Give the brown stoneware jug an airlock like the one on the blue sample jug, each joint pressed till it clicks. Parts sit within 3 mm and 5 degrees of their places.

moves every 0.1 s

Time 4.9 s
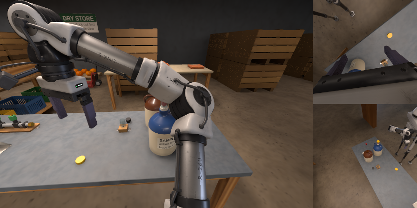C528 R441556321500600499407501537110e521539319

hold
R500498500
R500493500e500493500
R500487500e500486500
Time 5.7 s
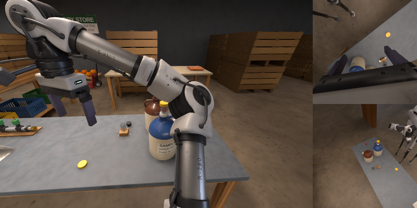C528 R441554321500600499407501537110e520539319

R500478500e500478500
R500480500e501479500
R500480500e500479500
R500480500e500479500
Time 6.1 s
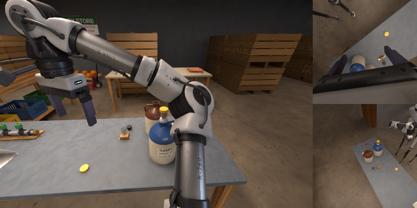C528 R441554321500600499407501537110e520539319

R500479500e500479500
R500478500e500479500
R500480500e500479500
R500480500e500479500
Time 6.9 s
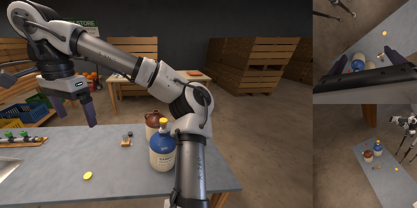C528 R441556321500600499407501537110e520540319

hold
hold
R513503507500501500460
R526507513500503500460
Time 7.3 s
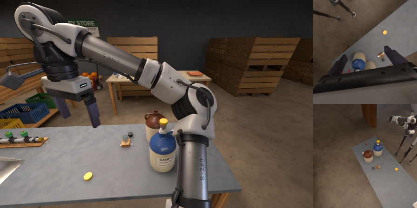C528 R445557323500600499407501538110e523540319

R538510519500504500460e535510497
R543512522500505500500e540510493
R547513523500505500460e542511489
R549513522500505499472e541512487
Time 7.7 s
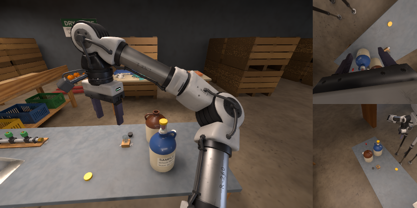C528 R463562332500600499410500544068e539545316

R550513520500505499500e540512485
R550513519500505500500e540510481
R551514517500505500500e540503472
R552514515500505499500e538501469
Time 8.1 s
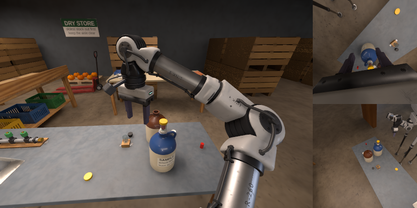C528 R484568339500600499414500550062e556549307

R552514512500505499500e535499466
R552514511500505499500e532504469
R552514509500505499500e529503467
R552514507500505500500e527502465
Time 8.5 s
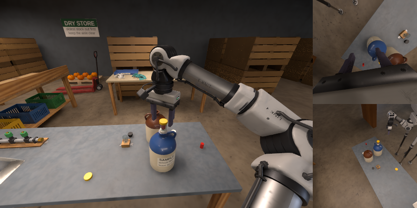C528 R507574343500600499418501557062e570550294

R553514504500506500500e526507467
R553514503500505500500e523505466
R554514502500505499500e519501464
R554514499500505499500e518505466
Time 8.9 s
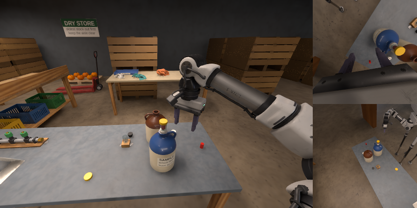C528 R529580344500600499422501563062e580551279

R553514497500505499500
R553514496500505500500e514507468
R552514495500505500500e510500466
R551513493500505499500e509503470
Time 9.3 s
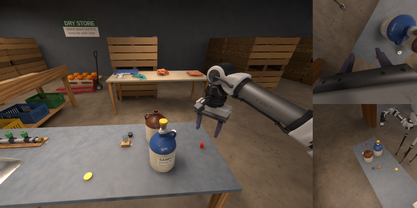C528 R551587342500600499427501568062e586554265

R545512494500505499500e508507477
R539511495500504500500e507510483
R531509496500503500500
R523506497500503499500
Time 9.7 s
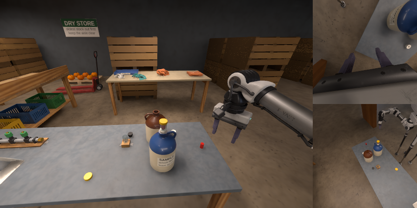C528 R567591340500600499431500572062e589558257

R512503498
hold
R501500500
hold
B501500501
B507497508
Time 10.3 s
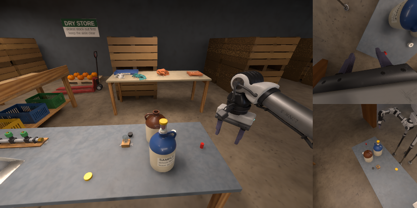C528 R569591340500600499431501573062e589558256

B519493522
B532488538
B545485552
B553482562
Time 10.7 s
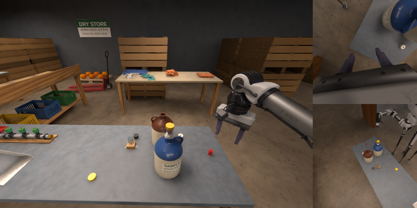C528 R569591340501600499431501573062e589559257

B558481568
B559481570
B557482567
B551484560
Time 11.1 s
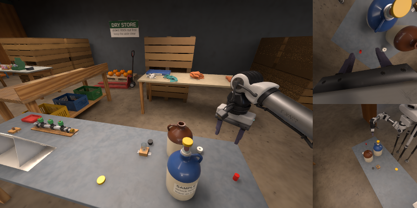C528 R569591340500600499431501573062e589558256

B542486549
B529490535
B515494519
hold
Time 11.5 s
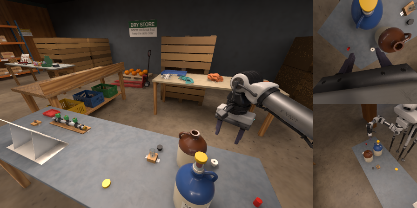C529 R569592340500600499431501573062e589558256

hold
hold
hold
hold
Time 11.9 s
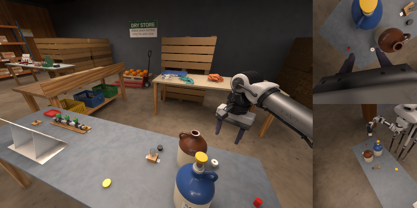C528 R569591340501600499431501573062e589558256

hold
hold
R504510505500507500500
R508521511500514500500
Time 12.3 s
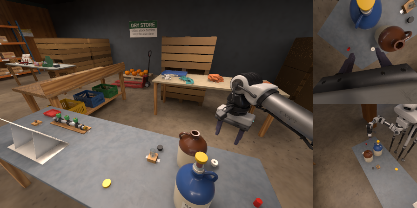C528 R570594341501600499437501577062e589559257

R509526514500518500500
R509525514501518500500
R509525513501518500500
R509525513500518500500
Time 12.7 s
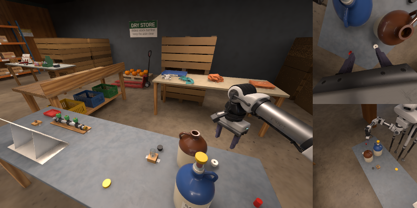C528 R574605347500600499459501591062e590562260

R509525513500518500500
R509525513501517499500
R509525513501517499500
R509524514501518500500
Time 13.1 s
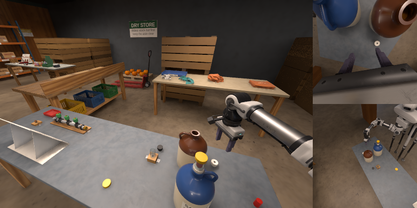C528 R577614352501600499481501598062e590566263

R509525514500518500500
R510526513500518500500
R510525513501518500500
R509524513501517500500
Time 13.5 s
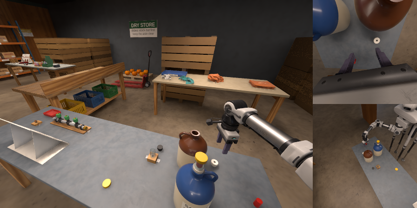C528 R582626358500600499511501599062e590571268

R509525513500517499500
R509525513501518499500
R509525513501518500500
R509525513501518500500
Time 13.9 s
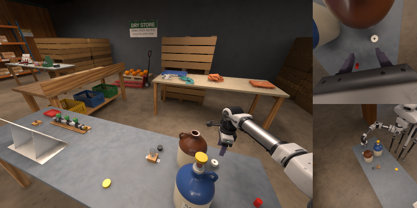C528 R586637364500600499536501593062e589576273

R508525513500518500500
R509526512500518500500
R509526512501517500500
R509526512501517499500
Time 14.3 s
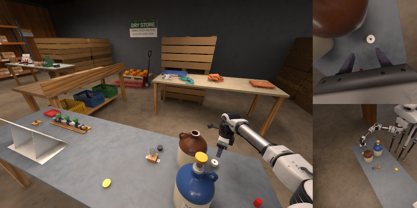C528 R589648369500600499559501581062e588581278

R508526512500518499500
R507527511500517500500
R506528509501514500500
R506528507501511499500
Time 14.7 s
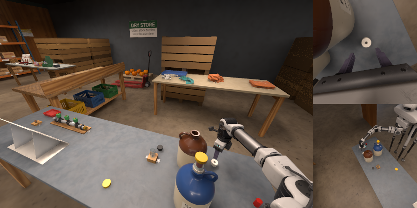C528 R592660373500600499576500565062e586587284

R504526505500507499500
R501522502500502500500
R500512501
R500504500
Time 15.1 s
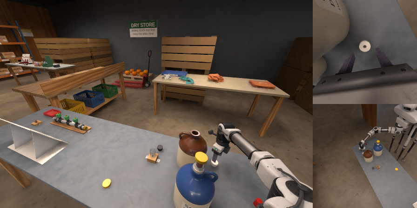C528 R593667374500600499578500562062e584592286

hold
hold
R500510500
R500520501
R500526501
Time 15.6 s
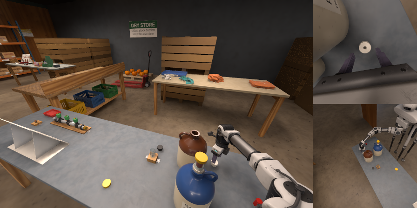C528 R593671374500600499578500562062e584594286

R500525501
R500520500
R501514500
R500508499
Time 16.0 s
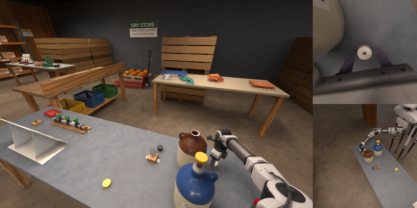C528 R593679374500600499578500562062e583599288

hold
hold
hold
R500499501500500500460
R500500501500500500460
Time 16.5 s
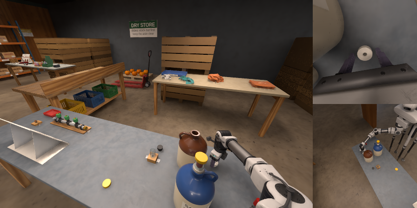C528 R593681374500600499578500562062e583599287

R500500500500500500460
hold
hold
R500500500500500500460
